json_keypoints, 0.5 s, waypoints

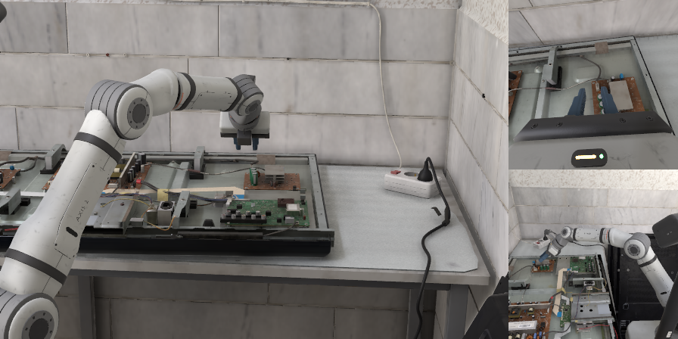R 383 699 136, -2 73 -69, 100 3 0, 28. Camera 545 -1226 670, -7 95 -29, 100 8 1
{"arm": {"points": [385.6, 611.9, 218.0, 359.0, 698.5, 135.7, 407.3, 699.8, 135.6]}}

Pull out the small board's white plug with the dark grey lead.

{"arm": {"points": [387.9, 620.8, 214.2, 357.9, 703.5, 129.1, 406.2, 706.4, 128.7]}}
